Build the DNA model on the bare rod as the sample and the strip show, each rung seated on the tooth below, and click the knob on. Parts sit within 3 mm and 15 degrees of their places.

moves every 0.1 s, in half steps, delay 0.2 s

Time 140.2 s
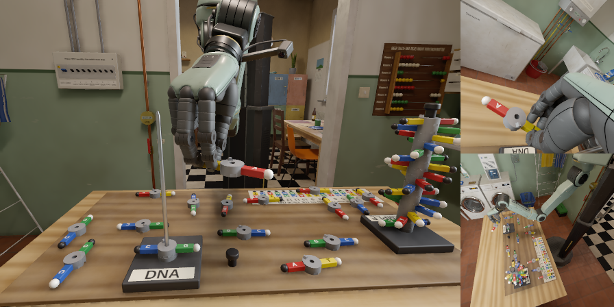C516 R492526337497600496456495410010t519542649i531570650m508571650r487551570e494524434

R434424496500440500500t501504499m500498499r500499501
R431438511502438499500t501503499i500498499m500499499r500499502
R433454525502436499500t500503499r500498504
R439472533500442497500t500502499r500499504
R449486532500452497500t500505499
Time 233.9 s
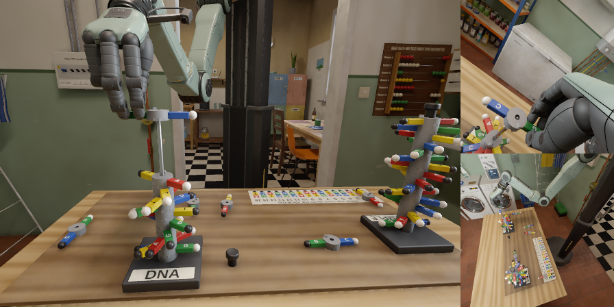C516 R461509345500600495506495400010t520541648i531570650m508571650r487552567e471499448

R498584501498502501500t501512497i499493498m499495498
R498576501t501511497
R501556502t501510497i499494498m500496499
R501532502t501507498i499495498m500497499
R500514500t501505499i500496499m500498500
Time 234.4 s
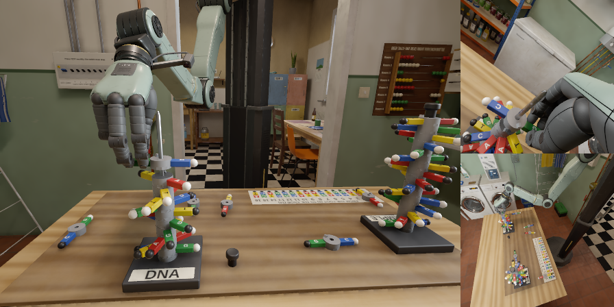C516 R461528346500600495506495400009t520542649i531569650m508571649r487552567e473504456

R500504500t501504499i500497499r500499502
Rt501503499m500499499r500498503
Ri499498499m500499499r500498504
Rt500502499
R500500500t500501500i500499500m500499500r500501499
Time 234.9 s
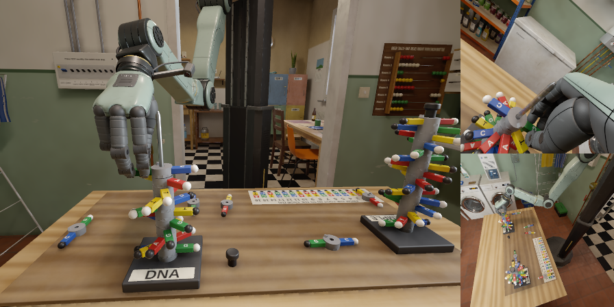C516 R461532346500600495505495400010t520540649i531569650m508571650r487550570e473505458

R500498500t500500501i501500500m500500501r500501497
Rt500499500i500501500m500501500
Ri500501500
Rt500499500i500501500m500502500
R500496500t500497500i500503500m500504500
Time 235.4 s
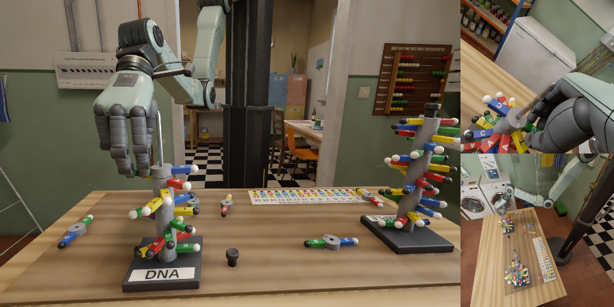C516 R461532346500600495505495400012t520539649i531570650m508572651r487551569e473505458

R498484501500502500500t500494500i500508500m500507500r500499503
R498470504500504500500t500493500i500509500m500508500r500499506
R492460525500514500500m500505500r500498508
R484460553500526500500r500499507
R479480581500536500500r500499505
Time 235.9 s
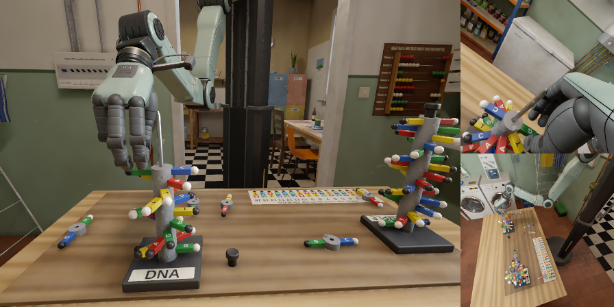C516 R460528347500600495502495400027t519533649i531579650m508580650r487550573e473505457

R477502600502546499500
R484524605502552499500r500500502
R497538599501554502500
R512554592503554500500
R522564586503554500500
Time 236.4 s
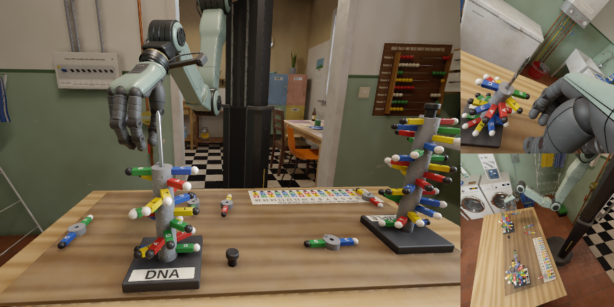C516 R455527371498600494462494408030t519531649i531581650m508581650r487548579e478512475

R529572581503554500500
R533578577501552502500
R533580574501550502500
R532582572503548500500
R534582571502548499500
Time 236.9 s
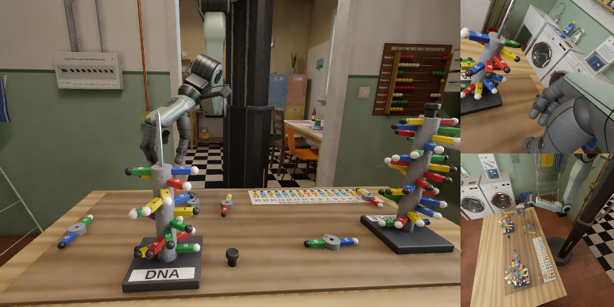C516 R462546394496600496422494438030t519531649i531581650m508581650r487549580e484517498

R534580568502548499500
R529574559502542499500
R521564547502534499500
R513550531502524499500
R509534516502514499500
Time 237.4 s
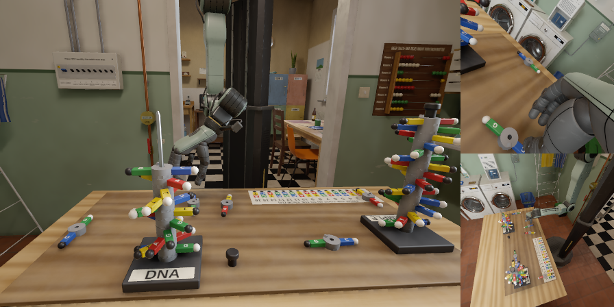C516 R471567412495600498403494477030t519531649i531581650m508581650r487549580e484517508

R505518506
hold
hold
hold
R500516500t500505500i499496500m500496500
R500530500t500506500i499494500m500494500
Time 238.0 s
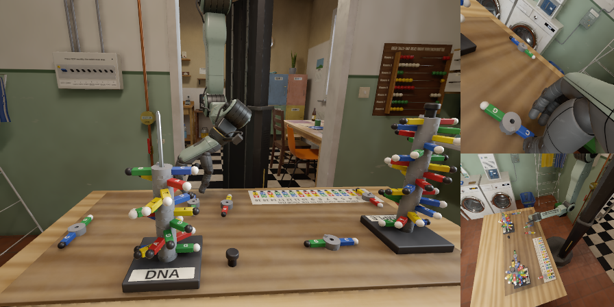C516 R472573415495600499401495486030t519531649i531581650m508581650r487549580e483517508

R500528500t500506500i500494500
R500518500t500506500i500494500m500494500
R500508500t500505500i500495500m500495500
R500502500t501512496i499494498m500494497r500500499
Rt503527490i498486495m499487494r500500496
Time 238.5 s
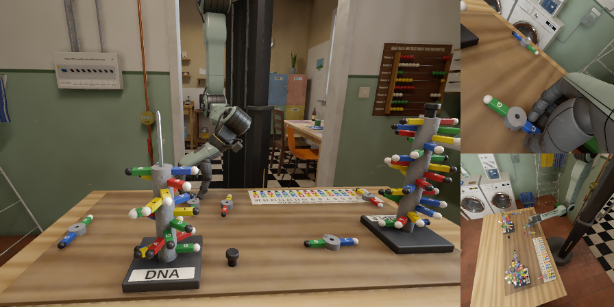C516 R472579415495600499401495486017t519538649i531574650m508574650r487549580e484517508

Rt502520493i499490496m500491496
Rt502517495r500500496
Rt503522492i498488496m499489495r500500497
R500498500t502520493i498489497m499489496r500500497
R500486500t502518494i498491497m499491496r500500497
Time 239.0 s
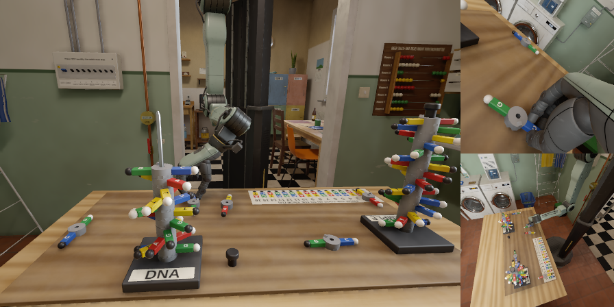C516 R472579415495600499401495486008t519543648i531570649m509571649r487549576e484517508

R499468498t502516495i498492497m500492497r500501497
R497446490500488500500t501513496i499494498m500494498r500501497
R492428478500474500500t501510497i499495498m500495498r500501497
R483418462500462500500t501508498i499496499m499496499r500501497
R478416446500452500500t501507498m499497498
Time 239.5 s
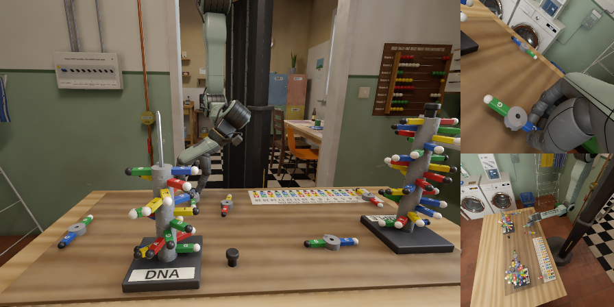C516 R472572414495600499402495482009t519542648i531570650m508570650r487550571e483517508

R476416437498446501500t501506498i500497499r500501498
R476418434498444501500t501505499m500498499r500501499
R476422437500446500500m500497499r500501500
R476424437498448501500t501510497i499495498m500496498
R477424436498446501500t501512496m500495498
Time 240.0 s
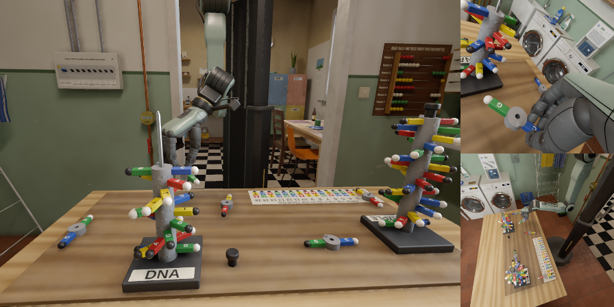C516 R467551401496600497417495444010t520541648i531571650m508571649r487551568e484517505

R476422434498444501500t501511497
R477424433500442500500t501511496i499494498m500495498
R479424431500442500500t501513496i499493498m499493498
R479426431500442500500
R483428430500442500500t501514496i499492498m499493497
